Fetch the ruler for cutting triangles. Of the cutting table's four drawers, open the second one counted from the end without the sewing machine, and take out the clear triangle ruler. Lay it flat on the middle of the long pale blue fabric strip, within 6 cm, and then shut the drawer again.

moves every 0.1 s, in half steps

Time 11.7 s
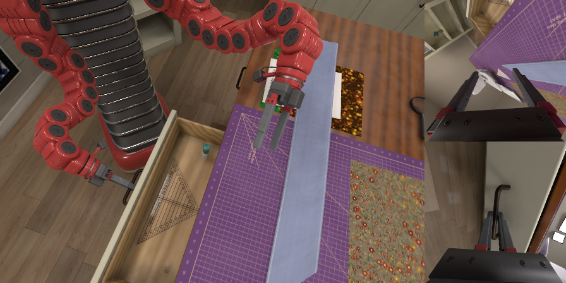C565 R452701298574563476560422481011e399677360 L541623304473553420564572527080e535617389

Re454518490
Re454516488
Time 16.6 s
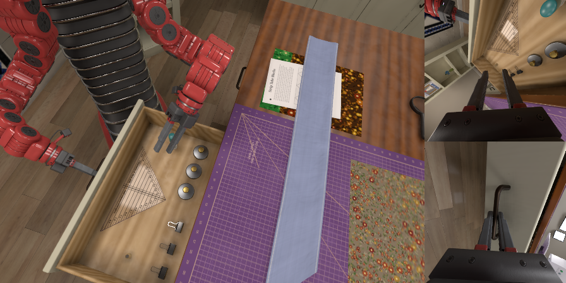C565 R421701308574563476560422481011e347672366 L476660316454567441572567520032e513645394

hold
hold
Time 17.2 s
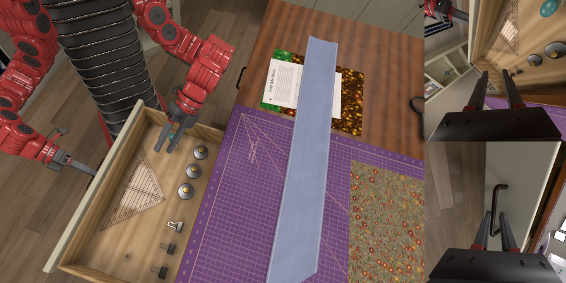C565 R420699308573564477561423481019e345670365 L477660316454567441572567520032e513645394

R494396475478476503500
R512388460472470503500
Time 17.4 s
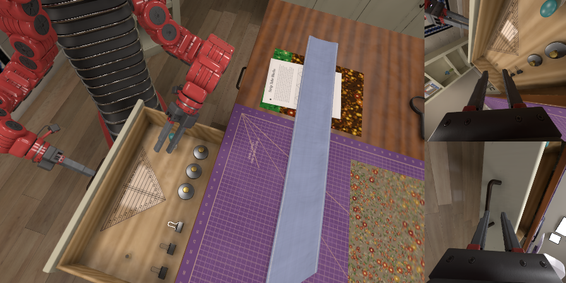C565 R417689306574563477563423489026e344667361 L476660316454567441572567520032e513645394

R525396456470468506500
R541414459471468508500
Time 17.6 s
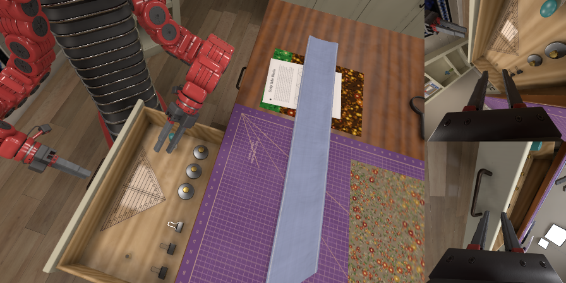C565 R419680302575562479564423503026e345662352 L476660316454567441572567520032e513645394

R550436466473468513500
R561460473474468517500
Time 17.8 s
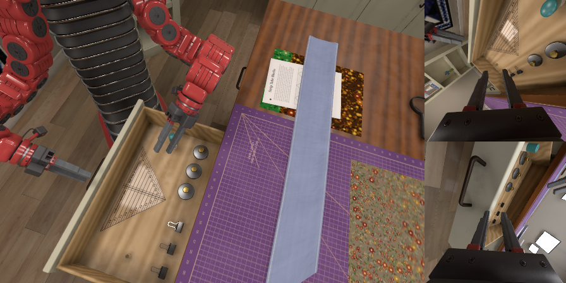C565 R423673299575564481566427516026e348658344 L476660316454567441572567520032e513645394

R567482480477468518500e551452432
R575496483477470520500e555450444
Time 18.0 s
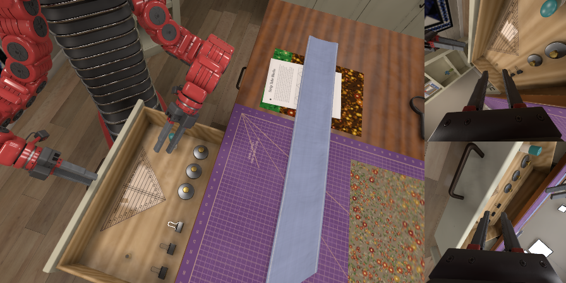C565 R428671297573566483568431525026e353654337 L476660316454567441572567520032e513645394

R577502485476472523500
R577504485477472525500
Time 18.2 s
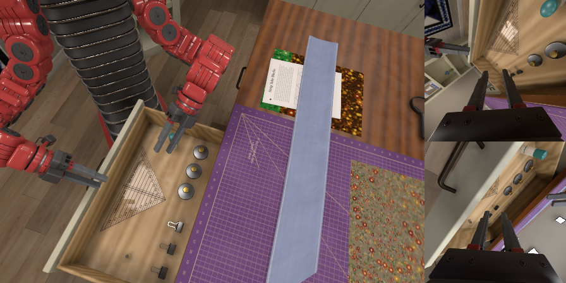C565 R435672295571569486569437537026e358650333 L476660316454567441572567520032e513645394

R577506485477470525500
R576508487479470524500e594468464
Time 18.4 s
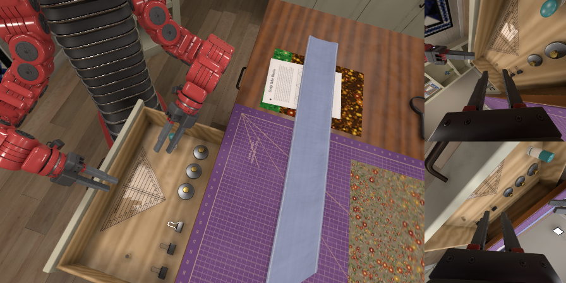C565 R444672293565575488569448550026e367647328 L476660316454567441572567520032e513645394

R576510487477470525500e592464473
R575508485476472523500e596464478 Le499500498
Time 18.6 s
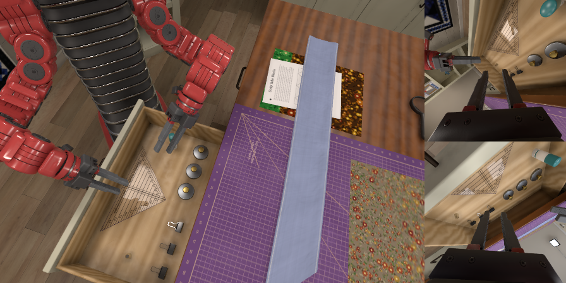C565 R449673292562578489568454557026e375644325 L477660316454567441572567520032e513645394

R573512486477470525500 L498500501
R570522487479470526500 L489518497e494506502
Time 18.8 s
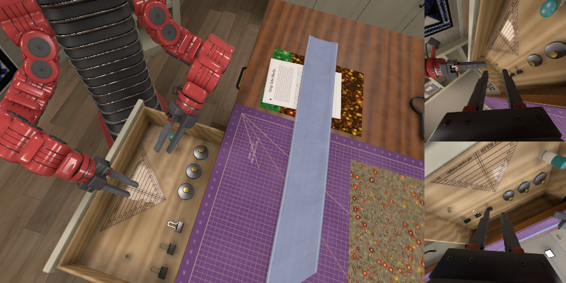C565 R456674291557581489565463567026e384641324 L477660316454567441572567520032e513645394

R566532490481470525500 L478540491
R559546493484470527500 L465564484
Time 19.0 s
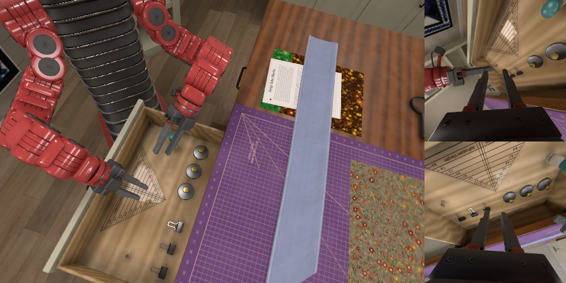C565 R464677289550586490559475577026e394640323 L475663315454567441572567520032e512647394

R550558498486470528500 L459582480
R539576502489470531500 L457594479
